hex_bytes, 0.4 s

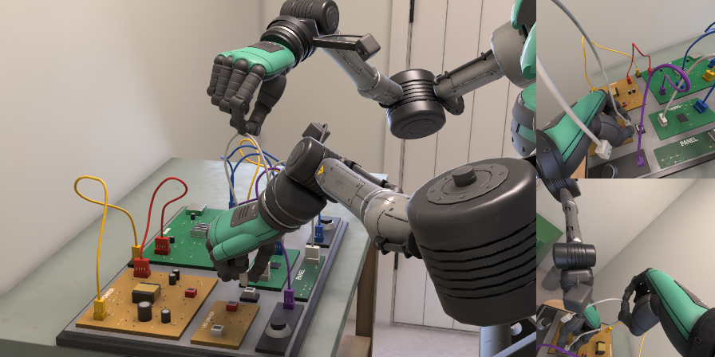R -36 258 915, -34 87 -36, -37 -47 -80, 0, tips 18 38 107, 20 51 108, 6 44 67, -10 41 59, -22 41 54. L -29 445 924, 5 93 36, 98 1 -18, 1, tips 15 -35 124, 17 -57 125, 7 -44 65, -10 -41 58, -21 -40 52. Base. Camera 514, 0 32 95, 100 0 0

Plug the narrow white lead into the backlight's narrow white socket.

7EA75E7D6800800800FFF80080080080080080080080080080080080080080080088C81886283E7C87C5FFF8008008008008008008017F97EC7F47F57F7800800800800800800
